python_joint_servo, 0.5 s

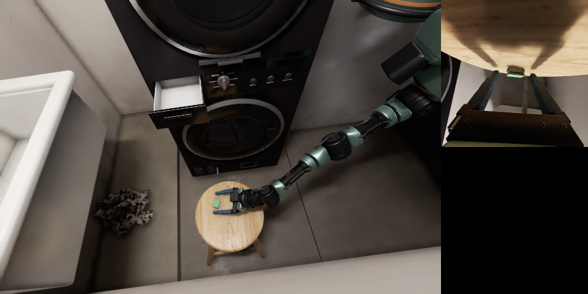R joints -12 67 -52 23 -2 -47 65, 794 166 470, 80 -18 -57, 22 98 0, 70. Torso joints 151. Camera 738 425 1338, 1 -52 -85, -99 11 -8
arm.servo_j([-0.208, 1.170, -0.904, 0.398, -0.035, -0.822, 1.141])
arm.gripper.move(0.070)
torso.move(0.151)

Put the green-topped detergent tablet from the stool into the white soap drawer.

arm.servo_j([-0.215, 1.173, -0.903, 0.379, -0.036, -0.810, 1.144])
arm.gripper.move(0.031)
